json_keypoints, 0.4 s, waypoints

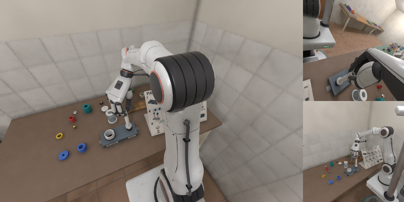R 473 86 214, 0 0 -100, -56 83 0, 11, tips 22 50 177, 34 82 178, 9 82 178, -14 61 79, -31 59 72. Base. Camera 16 125 737, 64 -28 -71, -40 -92 0
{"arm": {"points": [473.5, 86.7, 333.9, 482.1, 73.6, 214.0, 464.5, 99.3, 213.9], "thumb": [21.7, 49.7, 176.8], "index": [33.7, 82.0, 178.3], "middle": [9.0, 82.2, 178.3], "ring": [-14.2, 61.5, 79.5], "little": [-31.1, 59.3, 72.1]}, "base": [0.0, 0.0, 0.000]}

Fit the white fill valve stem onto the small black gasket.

{"arm": {"points": [473.6, 85.3, 333.2, 479.1, 76.7, 213.3, 467.7, 93.4, 213.2], "thumb": [23.5, 69.5, 170.5], "index": [31.7, 72.2, 175.0], "middle": [8.4, 71.4, 173.3], "ring": [-14.6, 61.1, 79.5], "little": [-30.4, 58.7, 72.7]}}
